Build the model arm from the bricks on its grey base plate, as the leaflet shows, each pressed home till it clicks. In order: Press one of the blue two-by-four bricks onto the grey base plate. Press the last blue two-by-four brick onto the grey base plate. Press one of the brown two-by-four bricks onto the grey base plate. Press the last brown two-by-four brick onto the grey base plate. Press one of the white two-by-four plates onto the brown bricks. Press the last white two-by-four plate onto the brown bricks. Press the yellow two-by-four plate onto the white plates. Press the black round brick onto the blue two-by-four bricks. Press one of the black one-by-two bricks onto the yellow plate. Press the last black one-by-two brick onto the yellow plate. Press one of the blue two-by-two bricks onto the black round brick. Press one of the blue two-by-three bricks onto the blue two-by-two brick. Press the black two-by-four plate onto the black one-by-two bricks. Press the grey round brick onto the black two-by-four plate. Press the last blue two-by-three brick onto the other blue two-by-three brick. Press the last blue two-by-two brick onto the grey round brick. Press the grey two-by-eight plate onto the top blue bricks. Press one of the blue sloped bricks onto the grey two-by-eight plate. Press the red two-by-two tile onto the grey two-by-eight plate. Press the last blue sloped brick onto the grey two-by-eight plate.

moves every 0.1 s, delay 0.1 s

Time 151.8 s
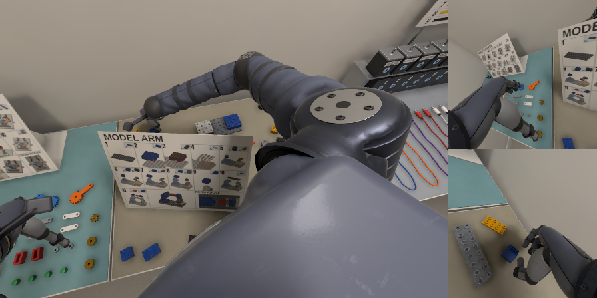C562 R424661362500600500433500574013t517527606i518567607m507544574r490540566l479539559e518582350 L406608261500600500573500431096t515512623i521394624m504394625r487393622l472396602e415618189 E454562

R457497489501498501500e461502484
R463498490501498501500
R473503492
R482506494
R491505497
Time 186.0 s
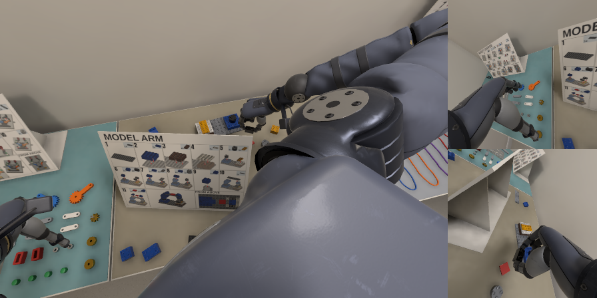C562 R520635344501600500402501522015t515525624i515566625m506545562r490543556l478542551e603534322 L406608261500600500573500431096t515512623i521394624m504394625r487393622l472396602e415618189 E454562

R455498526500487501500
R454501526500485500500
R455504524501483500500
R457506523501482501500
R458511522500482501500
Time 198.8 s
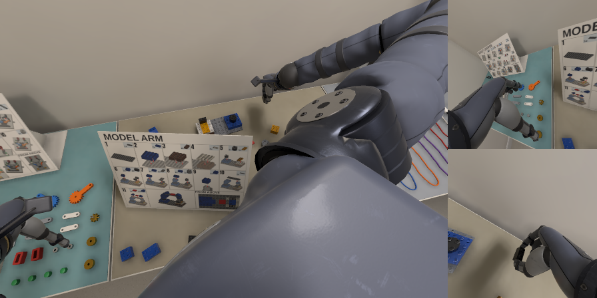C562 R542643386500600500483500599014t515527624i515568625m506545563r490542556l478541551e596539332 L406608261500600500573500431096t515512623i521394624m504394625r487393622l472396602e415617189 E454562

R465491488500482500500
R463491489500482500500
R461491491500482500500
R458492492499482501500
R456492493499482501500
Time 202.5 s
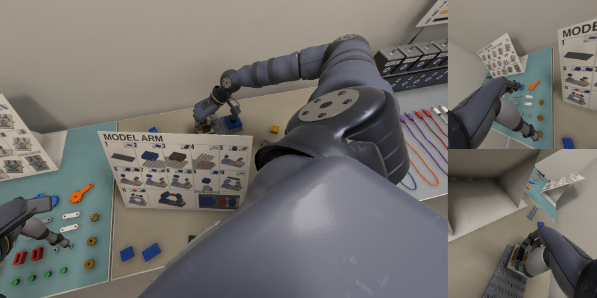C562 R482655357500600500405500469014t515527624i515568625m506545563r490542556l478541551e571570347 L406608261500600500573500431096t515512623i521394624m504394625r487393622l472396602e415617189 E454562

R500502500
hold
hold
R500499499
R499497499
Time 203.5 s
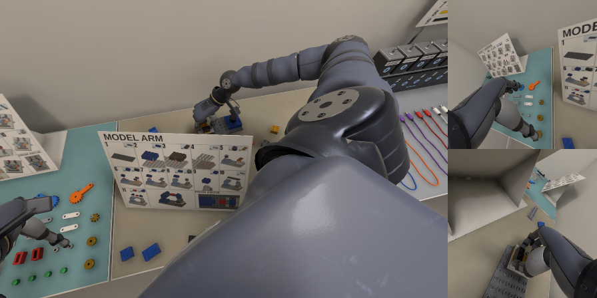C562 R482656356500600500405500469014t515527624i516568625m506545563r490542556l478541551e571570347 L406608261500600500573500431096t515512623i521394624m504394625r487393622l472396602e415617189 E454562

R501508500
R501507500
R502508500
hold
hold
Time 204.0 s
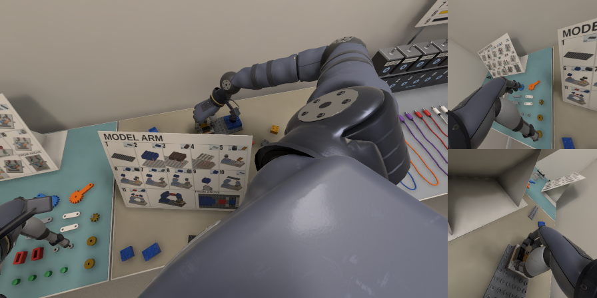C562 R482657357499600500405499469014t515527624i516567625m506545563r490542556l478541551e571571348 L406608261500600500573500431096t515512623i521394624m504394625r487393622l472396602e415618190 E454562

hold
R501505500
R501502500t503519495i502482495r500501500
R501500500
R500499500t503514497i502486497
R500499500t501505499i501495499r500499500
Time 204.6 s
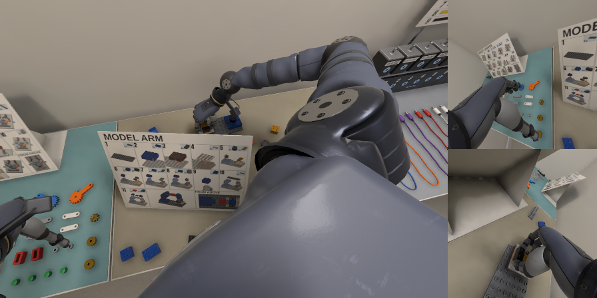C562 R482656356500600500405500469014t515527624i515568625m506545563r490543556l478541551e571571347 L406608261500600500573500431096t515512623i521394624m504394625r487393622l472396602e415617189 E454562

Rt500499500i501500500
R500499500t500498500i500502500
Rt500497500i500503500
Rt500496500i500504500
Rt500494500i500505500m500499505r500500503l500500503
Ri500503500m500500506r500499504l500499503
Rm500500506r500499507l501498506
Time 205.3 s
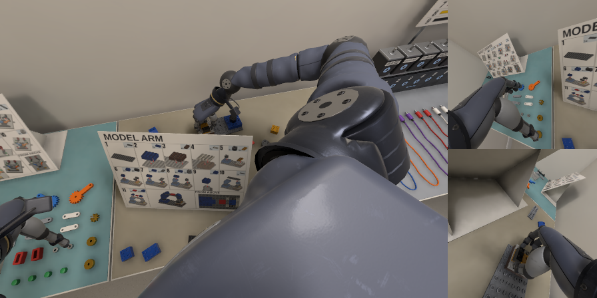C562 R482656356500600500405500469022t515521624i515573625m506545564r490542557l478541551e571571347 L406608261500600500573500431096t515512623i521394624m504394625r487393622l472396602e415617189 E454562

Rm500500506r500499505l500499503
Rm500499505r500499505l500500503 Li501500500r500508501l500501501
Rr500500502l500500502 Li502500500m501500500r500538496l502520507
Rr500500502 Li502500500m502500500r502563471l505552498
Rm500500501 Lr502553450l507562471
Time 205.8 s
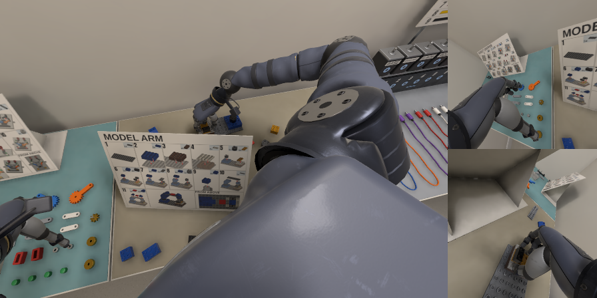C562 R482656356500600500405500469025t515518624i515575625m506544573r490540565l478540557e571571347 L406608261500600500573500431096t515512623i522395624m504394625r487407623l472401605e415617189 E454562

Rl500500501 Lr502526452l505541452
Lr501505473l502513464
Ll500499485
Ll501500498
Rl501499501 Lr500500498l501500498e492494495
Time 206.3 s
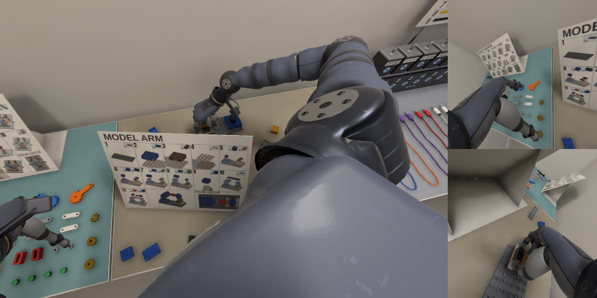C562 R482656356500600500405500469026t515518624i515575625m506544574r490540566l478540559e571571347 L406608261500600500573500431096t515512623i523394624m506394625r490460568l478461564e415617189 E454562

L500500501e477483486
R500500499 Ll500500498e468473481
Ll500500498e467469481
Le468468483
Le470466485
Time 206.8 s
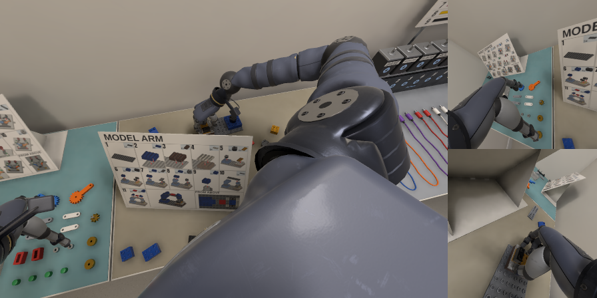C562 R482656356500600500405500469026t515518624i515575625m506544574r490540566l479539560e571571347 L406608261500600500573500431096t515512623i523394624m506394625r490460566l479461561e403608183 E454562

Le473465487
Le476464489
Le478464491
Le481466494
Le483466495
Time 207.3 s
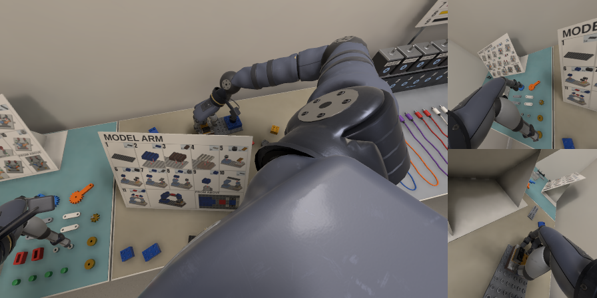C562 R482656356500600500405500469026t515518624i515575625m506544574r490540566l479539560e571571347 L406608261500600500573500431096t515512623i523394624m506394625r490460566l479461560e389588177 E454562

Le485466496
Le488468498
Le489469499
Le491470501
Le492471501
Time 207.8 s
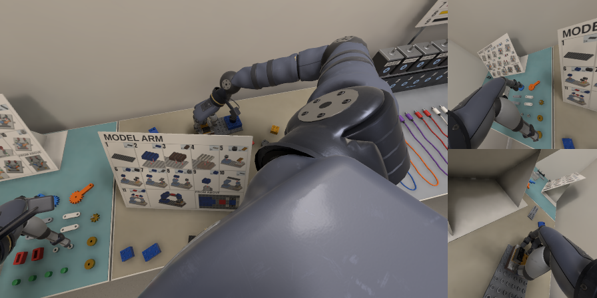C562 R482656356500600500405500469026t515518624i515575625m506544574r490540566l479539560e571571347 L406608261500600500573500431096t515512623i523394624m506394625r490460566l479461560e381570175 E454562

Le494475501
L500500499
hold
hold
hold
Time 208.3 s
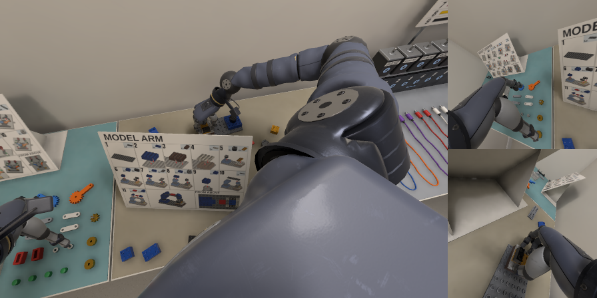C562 R482656356500600500405500469026t515518624i515575625m506544574r490540566l479539560e571571347 L406608261500600500573500431096t515512623i523394624m506394625r490460566l479461560e379561176 E454562

R500493500 L493506506500503500500t500492501i500511501m500508500
R500486500 L486514512500507500500t500488501i500515501m500512500
R500479500 L481523517500510500500t500488501i501513500m500512500
R500474500 L479531518500512500500t500488500i501511500m500512500
R500473500 L487540513501512500500t500487500i500512500m500512500e503510499
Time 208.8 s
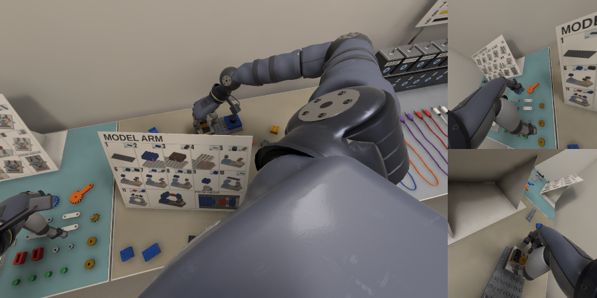C562 R482651356500600500405500469026t515518624i515575625m506544574r490540566l479539560e573568347 L400614266500600499566500425079t515501624i523409625m506405625r490460566l479461560e379562175 E454562

R500475500 L499546505501510500500t500487500i500512500m500512500e503513498
R500481500 L513546494501507500500t500490500i500505500m500510500
R501488500 L524543486501504500500t500496500i500503500m500505500
R501494500 L530539480t500497500m500504500
R500497500 L532536478500501500500t500497500i500504500l500500499
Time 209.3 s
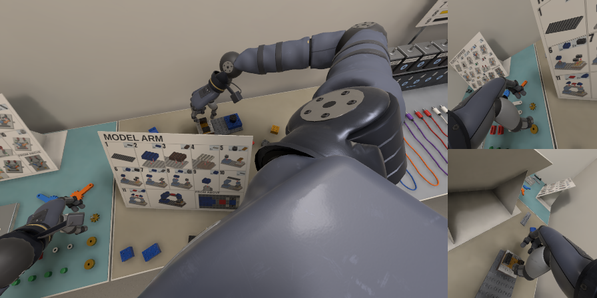C562 R482639356500600500405500469026t515518624i515575625m506544574r490540566l479539560e576563347 L402637266500600500553500415049t515485624i524421625m506421625r490460566l479461560e382571173 E454562

L532533475500502500500t501486498i499508499m500507498r500499498l500500498
L531529473t500499500i500499500m501500500r500499500l500500499e510514489
L528521470500502500500t500503500i500497500r500500501
R500501499 L523513470500504500500m500497501l501500501
L516511474500504500500
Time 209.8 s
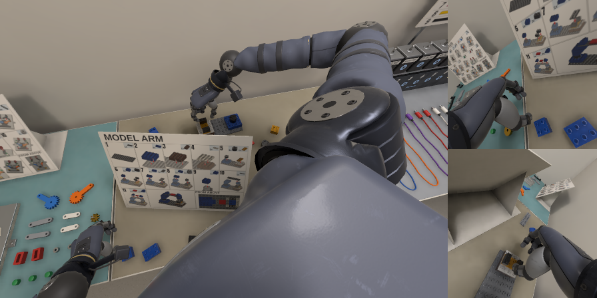C562 R482639356500600500405500469026t515518624i515575625m506544574r490540566l479539560e576563347 L419654252500600500551500414041t515480624i524424625m507424625r490460565l478461559e388580167 E454562

L510510482500503500500
L505506491
hold
hold
hold
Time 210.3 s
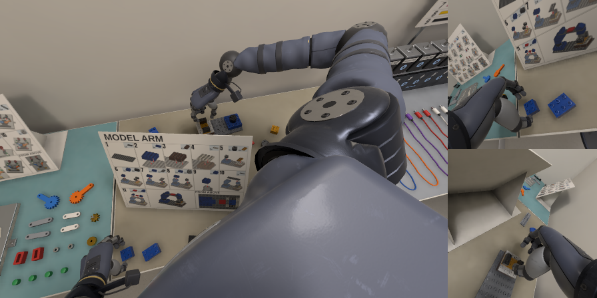C562 R482639356500600500405500469026t515518624i515575625m506544574r490540566l479539560e576563347 L424658244500600500547500412045t515484624i524423625m506423625r490460566l479461560e390580161 E454562

L499505500
L499511500500501500500
L500514501
L500515501
L500512500
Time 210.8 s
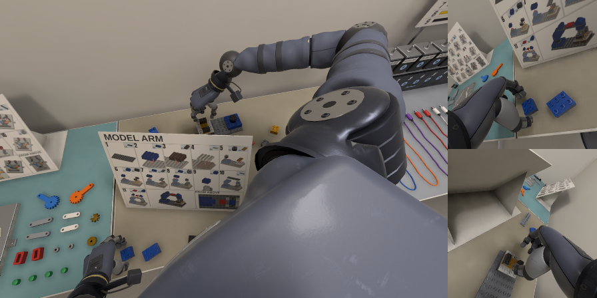C562 R482639356500600500405500469026t515518624i515575625m506544574r490540566l479539560e576563347 L424662244500600500546500411045t515484624i524423625m506423625r490460566l479461560e391582162 E454562

L500508500
hold
hold
Lt500496500i500504500m500504500
Lt500495500i500505500m500505500
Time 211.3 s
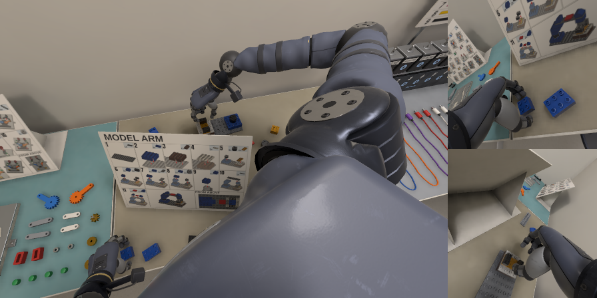C562 R482639356500600500405500469026t515518624i515575625m506544574r490540566l479539560e576563347 L424666244500600500546500411045t515484624i524423625m506423625r490460566l479461560e391584163 E454562

Lt500495500m500505500
Lt500496500i500505500m500505500
Lt500496500i500504500m500505500
Li500505500m500505500
Lt500497500i500505500m500505500
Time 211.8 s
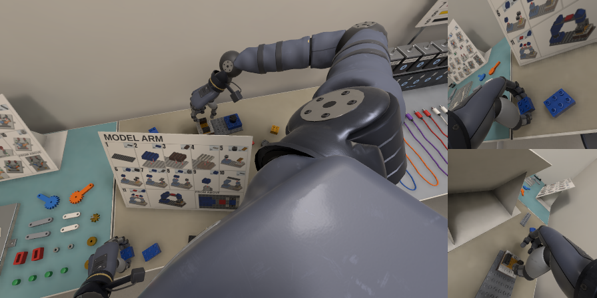C562 R482639356500600500405500469026t515518624i515575625m506544574r490540566l479539560e576563347 L424666244500600500546500411032t515477624i524430625m506431625r490460566l479461560e391584163 E454562

Lt500501500m501500500
Lt500496499i500501499m500502499
Lt501486497i499504499m500506498r500499498l500499498
Lt502477494i499508498m499510496r500500497l500500497
Lt502476493i499511497m499511496r500500497
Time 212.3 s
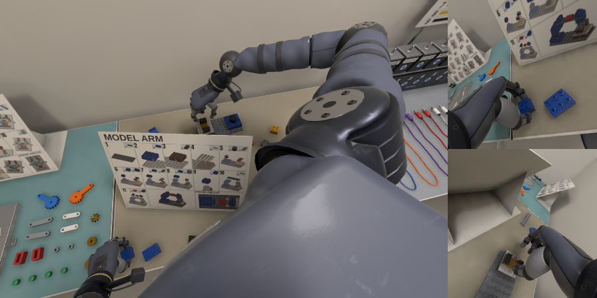C562 R482639356500600500405500469026t515518624i515575625m506544574r490540566l479539560e576563347 L424666244500600500546500411028t515476624i524433625m506433625r490460566l479461559e391584163 E454562

Li499513496m499513495r500500497l501500497
Lr500500497
Lt501477493i498512497r500500497l501499498
Lr500500497l500500498
hold
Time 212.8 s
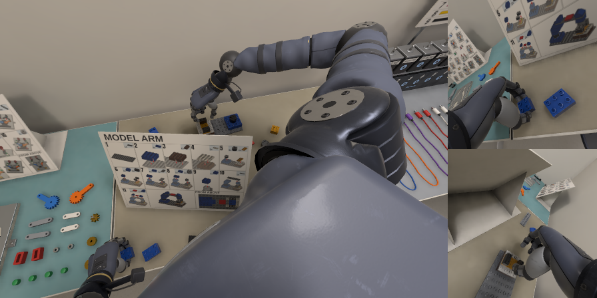C562 R482639356500600500405500469026t515518624i515575625m506544574r490540566l479539560e576563347 L424666244500600500546500411026t516475624i524433625m506434625r490460561l479460555e391584163 E454562

L500498500r500499497l500500498
L500488500e496493500
L499478501e494488499
L494471508r500499499l500499499
L487469518500498500500
